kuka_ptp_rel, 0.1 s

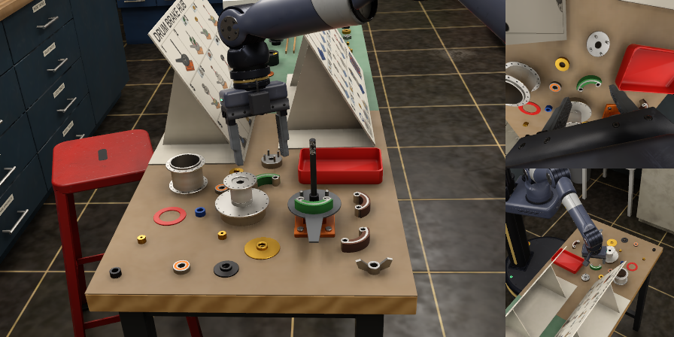R joints 47 67 40 9 85 36, 487 -414 64, -2 25 -97, -100 -8 0, 74. Torso joints 518. Camera 682 545 573, -16 -86 -48, -97 22 -7

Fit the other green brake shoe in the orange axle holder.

PTP_REL {A1 -0.08, A2 0.61, A3 0.21, A4 -0.03, A5 -0.77, A6 -0.29}
